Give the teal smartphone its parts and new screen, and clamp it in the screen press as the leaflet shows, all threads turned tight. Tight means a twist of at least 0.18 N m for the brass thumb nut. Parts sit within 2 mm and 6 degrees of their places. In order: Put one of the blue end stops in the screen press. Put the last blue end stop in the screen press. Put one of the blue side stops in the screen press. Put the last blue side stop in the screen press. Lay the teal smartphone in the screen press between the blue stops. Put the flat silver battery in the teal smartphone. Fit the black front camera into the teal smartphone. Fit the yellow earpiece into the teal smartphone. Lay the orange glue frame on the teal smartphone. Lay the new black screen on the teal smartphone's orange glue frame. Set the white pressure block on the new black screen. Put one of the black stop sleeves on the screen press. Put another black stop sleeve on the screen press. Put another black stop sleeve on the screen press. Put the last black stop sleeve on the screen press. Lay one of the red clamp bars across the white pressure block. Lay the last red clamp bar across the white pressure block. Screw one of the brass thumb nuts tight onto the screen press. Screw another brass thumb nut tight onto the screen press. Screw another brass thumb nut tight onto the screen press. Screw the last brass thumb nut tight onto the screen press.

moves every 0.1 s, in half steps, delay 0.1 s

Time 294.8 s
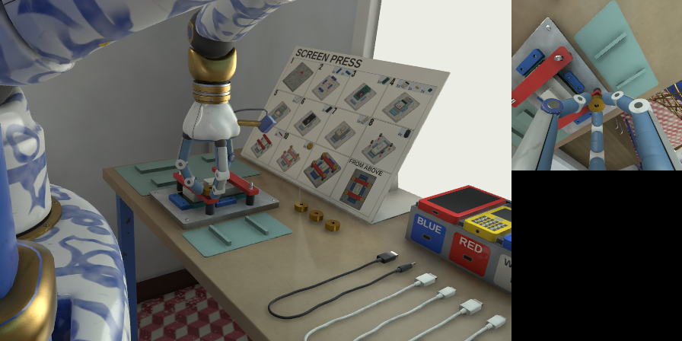C521 R485577428501600502439502421020t500483647i515509646m484510646e509484355

R500500500500614500500t500513494i485491492m514490492
R500498500500614500500i484491491m515489491e486474515
R500498500500614500500t500513494
R500500500500616500500
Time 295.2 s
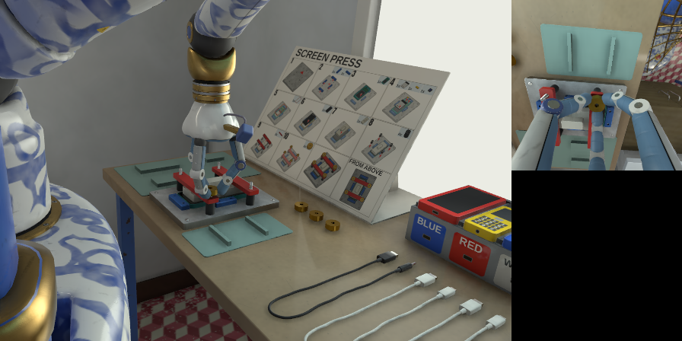C521 R486577428502600500400502493020t500483646i515509646m484510646e507479358

R501500502500616500500
R501498502500616500500e485476513
R500498500500616500500
R500500500501614502500
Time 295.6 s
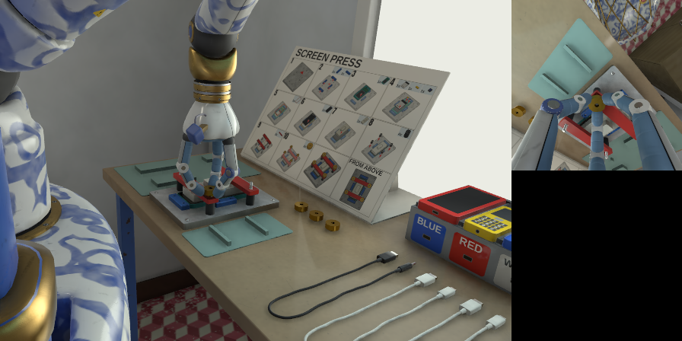C521 R486577428501600499430501571019t500483646i515509646m484510646e503473361

R500498500501614502500
R500498500500614500500
R500500500500614500500
R500500500500616500500
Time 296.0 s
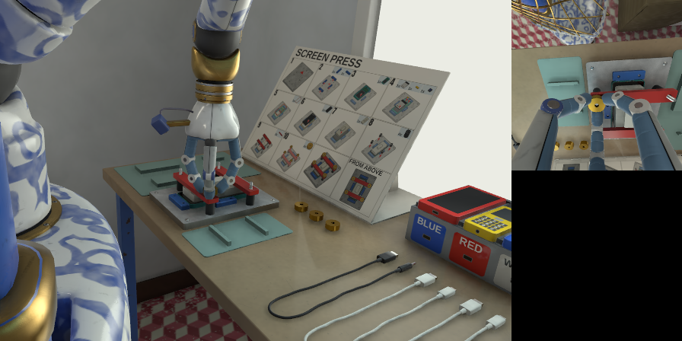C521 R486577428499600499507501600019t500483647i515509646m484510646e499467364

R500500500500616500500
R500500500500614500500
R500500500500614500500
R500500500500614500500m514488492
